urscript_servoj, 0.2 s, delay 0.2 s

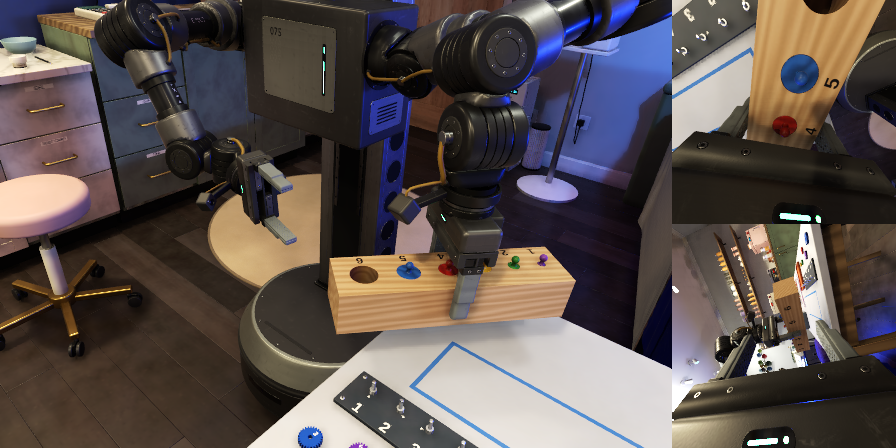R joints 100 -19 -146 99 57 -39 -173, 431 273 117, 26 96 -2, -8 0 -100, 85. L joints -23 118 13 109 -69 22 82, 399 541 99, -1 -3 -100, -64 -77 3, 75. Torso joints 553. Camera 876 751 482, -66 -56 -51, -66 75 3
servoj([1.7504, -0.3296, -2.5458, 1.7360, 0.9894, -0.6822, -3.0120]) # right
rq_move(59) # right
servoj([-0.4023, 2.0596, 0.2319, 1.9071, -1.2036, 0.3801, 1.4389]) # left
rq_move(81) # left
set_torso([0.553])

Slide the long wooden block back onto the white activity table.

servoj([1.7484, -0.3288, -2.5470, 1.7382, 0.9943, -0.6828, -3.0189]) # right
servoj([-0.2243, 2.0453, -0.0590, 1.7750, -1.1685, 0.3984, 0.9009]) # left
rq_move(104) # left
